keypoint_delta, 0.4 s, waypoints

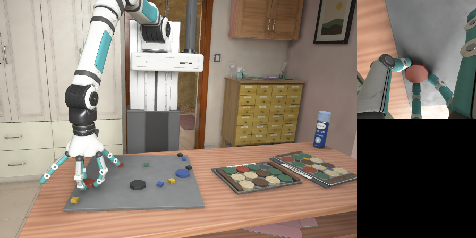R -262 388 713, 0 100 0, 58 0 -81, 47, tips 0 -31 147, 112 -36 129, 19 26 147, -19 26 147, -112 -37 129. Base. Camera 412, 1 26 97, 100 -4 0

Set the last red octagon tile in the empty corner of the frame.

R500500500511499484489499515t500506498i495502505m496496498r504495497l504501504 B500500500
